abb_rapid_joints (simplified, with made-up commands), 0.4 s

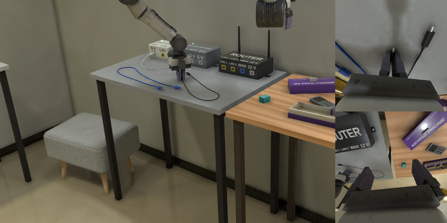R joints -12 6 -26 119 0 -105 27, 275 -115 268, 0 0 -100, 0 -100 0, 94. L joints -23 30 -36 79 12 -43 93, 97 291 13, 0 -1 -100, 84 -54 0, 10. Torso joints 701. Base. Camera -1382 -1096 741, 64 65 -40, 68 -73 -8
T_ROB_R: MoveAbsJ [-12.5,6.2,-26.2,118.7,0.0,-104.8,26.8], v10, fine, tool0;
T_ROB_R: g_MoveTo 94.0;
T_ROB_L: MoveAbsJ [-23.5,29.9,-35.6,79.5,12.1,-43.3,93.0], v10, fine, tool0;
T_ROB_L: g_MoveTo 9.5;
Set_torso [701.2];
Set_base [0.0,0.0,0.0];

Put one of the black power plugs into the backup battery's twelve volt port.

T_ROB_L: MoveAbsJ [-23.9,34.1,-38.3,85.9,12.4,-46.3,91.6], v80, fine, tool0;
T_ROB_L: g_MoveTo 0.2;
Set_base [0.1,-0.2,0.0];
